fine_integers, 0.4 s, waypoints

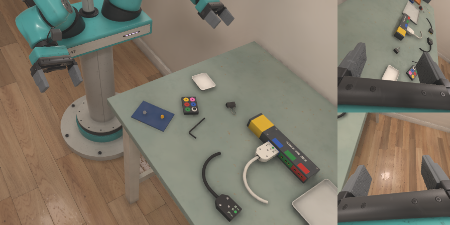R 561 -325 232, 89 -3 -46, 16 -92 37, 94. L 523 298 224, 94 13 -31, 23 -92 32, 94. Camera 1218 -465 869, -50 41 -76, 55 83 9
56122,-32471,23231,24552,4923,14763,9400,52310,29817,22418,23770,5849,17762,9400

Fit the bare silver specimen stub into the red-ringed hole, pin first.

57200,-27602,20822,26028,8357,13009,9400,52314,29821,22413,23770,5846,17761,9400
